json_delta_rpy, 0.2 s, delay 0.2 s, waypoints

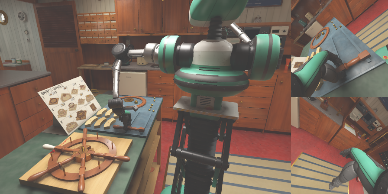R 596 14 471, 0 0 -100, 100 0 0, 96, tips 15 -12 123, 21 106 124, 4 106 125, -13 107 122, -28 104 102. L -91 433 34, 0 0 -100, -98 -21 0, 15, tips 15 -32 124, 24 -61 125, 7 -62 125, -10 -41 58, -21 -40 53. Base. Camera -876 -70 558, 85 40 -34, 42 -91 -2

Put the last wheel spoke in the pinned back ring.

{"right": {"position": {"x": 0.2, "y": -0.1, "z": 0.0}, "rotation": {"roll": 0.0, "pitch": -0.1, "yaw": -0.1}}, "left": {"position": {"x": 0.1, "y": 0.1, "z": 13.7}, "rotation": {"roll": -0.3, "pitch": -0.4, "yaw": 0.0}, "grip": 0.00, "thumb": {"thumb_x": 1.8, "thumb_y": -18.3, "thumb_z": -6.4}, "index": {"index_x": -1.5, "index_y": 8.9, "index_z": -2.8}, "middle": {"middle_x": -1.2, "middle_y": 7.8, "middle_z": -3.5}, "ring": {"ring_x": 0.0, "ring_y": -0.9, "ring_z": -1.6}, "little": {"little_x": 0.4, "little_y": -0.2, "little_z": -1.0}}, "base": {"forward": 0.4, "left": 0.1, "turn_left": 0.0}}
